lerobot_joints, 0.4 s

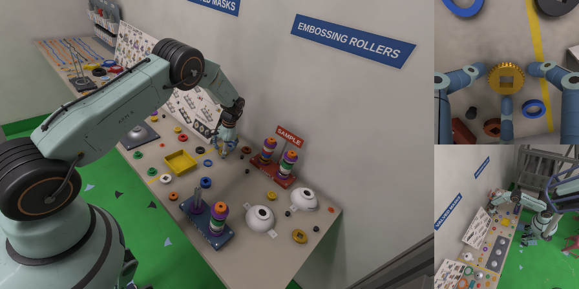R joints -7 55 71 -1 47 -35, 602 75 17, 1 1 -100, 74 68 1, 60, tips 0 -38 146, 33 19 146, -33 19 146. Torso joints 288. Base. Camera 24 -400 678, 57 51 -65, 73 -67 11
{"j1.pos": -6.7, "j2.pos": 55.0, "j3.pos": 71.1, "j4.pos": -0.8, "j5.pos": 46.6, "j6.pos": -35.4, "grip.pos": 43, "thumb_x.pos": 0.0, "thumb_y.pos": -38.0, "thumb_z.pos": 146.4, "index_x.pos": 33.3, "index_y.pos": 19.2, "index_z.pos": 146.1, "middle_x.pos": -32.8, "middle_y.pos": 19.4, "middle_z.pos": 146.3, "t1.pos": 288.0, "forward.pos": 0.0, "left.pos": 0.0, "turn_left.pos": 0.0}

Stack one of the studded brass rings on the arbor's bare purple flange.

{"j1.pos": -6.7, "j2.pos": 55.0, "j3.pos": 71.1, "j4.pos": -0.8, "j5.pos": 46.5, "j6.pos": -35.4, "grip.pos": 36, "thumb_x.pos": 0.0, "thumb_y.pos": -33.0, "thumb_z.pos": 146.4, "index_x.pos": 29.3, "index_y.pos": 17.2, "index_z.pos": 146.1, "middle_x.pos": -28.8, "middle_y.pos": 16.4, "middle_z.pos": 146.3, "t1.pos": 288.0, "forward.pos": 0.0, "left.pos": 0.0, "turn_left.pos": 0.0}
